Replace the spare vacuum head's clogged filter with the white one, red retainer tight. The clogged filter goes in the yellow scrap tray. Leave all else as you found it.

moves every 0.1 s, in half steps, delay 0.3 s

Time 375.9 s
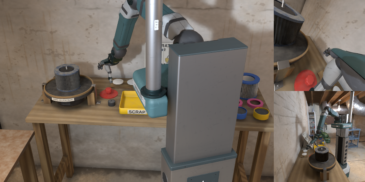C529 R454710669483599503458490590096t515464606i521629607m504630608e504588606

R436470455490528577500
R437474456488522576500
R435474457484516578500
R433476458480510579500
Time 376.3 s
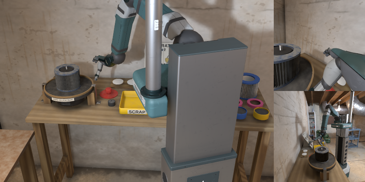C529 R440699660439579511491480597096t515464606i521629607m504630608e500584601

R437482463481506575500
R453508474487500553500
R469534487492498529500
R473532498496498512500
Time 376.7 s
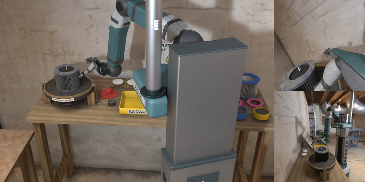C529 R425692652407536512510493599096t515464606i521629607m504630608e492592598

R470520501
R471510503500498500500
R472506505500498500500
R474504504500498500500
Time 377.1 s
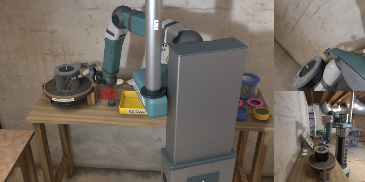C529 R417696650402517510510500600096t515464606i521629607m504630608e487605597

R476504503500498500500t500504504i500495504m500495504
R486502502t500505505
Ri500496504m500495504
Rt500503503i500501499m500495504
